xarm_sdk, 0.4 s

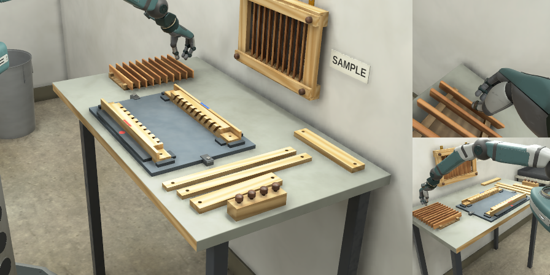R 700 -445 50, 11 10 -99, 68 -74 0, 12, tips 15 33 124, 21 60 125, 4 61 126. Base. Camera -1264 -961 763, 87 18 -46, 22 -98 1
arm.set_servo_cartesian([699.9, -445.1, 50.0, 180.0, -8.3, 42.7])
arm.set_gripper_position(109)
arm.move_thumb(15.0, 33.2, 124.4)
arm.move_index(21.3, 60.2, 125.1)
arm.move_middle(3.7, 60.7, 125.6)
base.move(0.0, 0.0, 0.0)

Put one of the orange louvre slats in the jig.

arm.set_servo_cartesian([698.4, -444.6, 36.0, 179.9, -8.3, 42.7])
arm.set_gripper_position(110)
arm.move_index(21.2, 59.8, 125.1)
arm.move_middle(3.7, 60.9, 125.7)
base.move(0.1, 0.0, 0.0)
